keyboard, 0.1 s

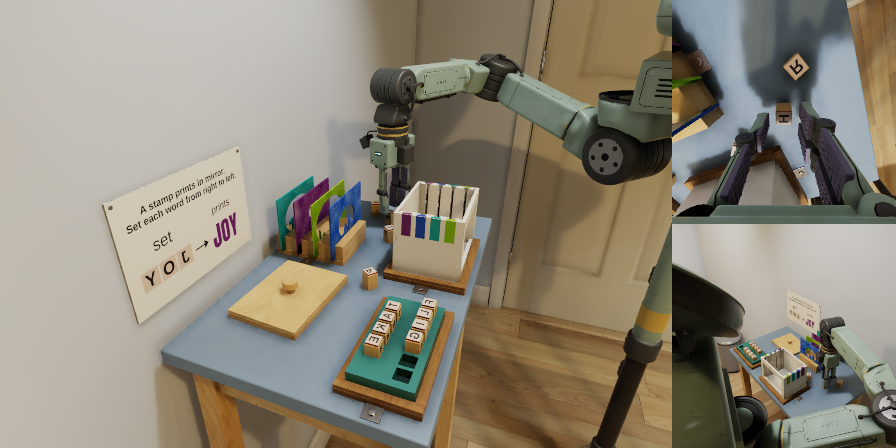R 109 368 855, 1 100 0, 74 0 67, 34. Base. Camera 420, -1 44 90, 100 3 0

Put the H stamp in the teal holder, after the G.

> f4
